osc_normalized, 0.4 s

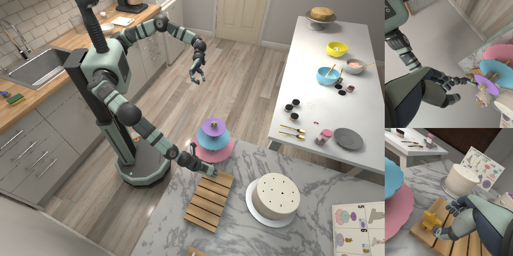R 574 -518 115, 16 31 -94, 89 -45 0, 50, tips 13 8 105, 18 70 105, 3 70 105, -11 71 102. L 556 -113 358, 45 -81 -38, 89 40 19, 19, tips 13 -23 105, 18 -55 105, 4 -55 105, -11 -56 102. Base. Camera 502 -957 1024, 0 62 -79, 100 -4 -3

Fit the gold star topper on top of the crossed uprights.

[0.060, 0.099, -0.263, -0.001, 0.020, 0.001, -0.24, 0.000, 0.000, 0.000, 0.000, 0.000, 0.000, 0.000, 0.000, 0.000, 0.000, 0.000, 0.000, -0.002, -0.001, 0.001, 0.000, 0.000, 0.000, 0.51, 0.000, 0.000, 0.000, 0.000, 0.000, 0.000, 0.000, 0.000, 0.000, 0.000, 0.000, 0.000, 0.000, 0.000, 0.000]
